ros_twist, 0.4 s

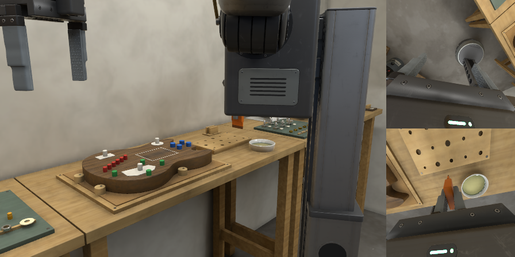R 178 -529 151, 0 0 -100, -53 -85 0, 15. L 322 460 404, 0 0 -100, 0 -100 0, 110. Base. Camera 33 863 443, 23 -94 -24, -97 -23 -1

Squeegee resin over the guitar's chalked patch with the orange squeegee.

right_twist: {linear: {x: 0.159, y: 0.124, z: -0.001}, angular: {x: 0.00, y: 0.00, z: 0.00}}
right_gripper: {position: 0.007}
left_twist: {linear: {x: 0.000, y: 0.000, z: 0.000}, angular: {x: 0.00, y: 0.00, z: 0.00}}
left_gripper: {position: 0.110}
cmd_vel: {linear: {x: 0.000, y: 0.000}, angular: {z: 0.000}}
